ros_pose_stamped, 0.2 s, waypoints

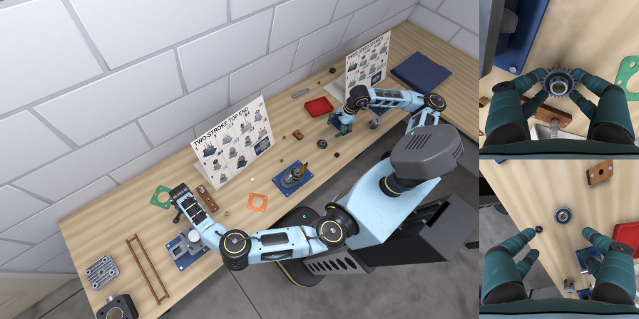R 358 -269 180, 1 0 -100, 94 -35 0, 64, tips 19 -40 131, 19 40 131, -19 40 131, -19 -40 131. L 490 515 36, 0 0 -100, 87 49 0, 36, tips 19 25 130, 19 -26 131, -19 -24 130, -19 23 130. Base. Camera 159 538 1068, 34 -31 -88, -61 -79 4
right_pose: {position: {x: 0.3583, y: -0.2693, z: 0.1802}, orientation: {x: 0.822, y: 0.570, z: 0.004, w: 0.000}}
right_gripper: {position: 0.0644}
right_thumb: {thumb_x: 0.0185, thumb_y: -0.0405, thumb_z: 0.1309}
right_index: {index_x: 0.0186, index_y: 0.0401, index_z: 0.1314}
right_middle: {middle_x: -0.0186, middle_y: 0.0401, middle_z: 0.1311}
right_ring: {ring_x: -0.0186, ring_y: -0.0401, ring_z: 0.1311}
left_pose: {position: {x: 0.4896, y: 0.5149, z: 0.0358}, orientation: {x: 0.507, y: 0.862, z: -0.001, w: 0.000}}
left_gripper: {position: 0.0356}
left_thumb: {thumb_x: 0.0189, thumb_y: 0.0254, thumb_z: 0.1297}
left_index: {index_x: 0.0186, index_y: -0.0264, index_z: 0.1307}
left_middle: {middle_x: -0.0186, middle_y: -0.0241, middle_z: 0.1302}
left_ring: {ring_x: -0.0186, ring_y: 0.0233, ring_z: 0.1300}
base: {forward: 0.0000, left: 0.0000, turn_left: 0.000}

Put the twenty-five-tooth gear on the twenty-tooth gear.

right_pose: {position: {x: 0.3581, y: -0.2695, z: 0.1802}, orientation: {x: 0.822, y: 0.570, z: 0.004, w: 0.000}}
right_gripper: {position: 0.0648}
right_thumb: {thumb_x: 0.0185, thumb_y: -0.0407, thumb_z: 0.1306}
right_index: {index_x: 0.0186, index_y: 0.0399, index_z: 0.1312}
right_middle: {middle_x: -0.0186, middle_y: 0.0397, middle_z: 0.1308}
right_ring: {ring_x: -0.0186, ring_y: -0.0405, ring_z: 0.1311}
left_pose: {position: {x: 0.4880, y: 0.5112, z: 0.0578}, orientation: {x: 0.515, y: 0.857, z: -0.001, w: 0.000}}
left_gripper: {position: 0.0211}
left_thumb: {thumb_x: 0.0184, thumb_y: 0.0058, thumb_z: 0.1225}
left_index: {index_x: 0.0186, index_y: 0.0063, index_z: 0.1164}
left_middle: {middle_x: -0.0186, middle_y: 0.0061, middle_z: 0.1167}
left_ring: {ring_x: -0.0186, ring_y: -0.0063, ring_z: 0.1172}
base: {forward: 0.0000, left: -0.0001, turn_left: 0.000}
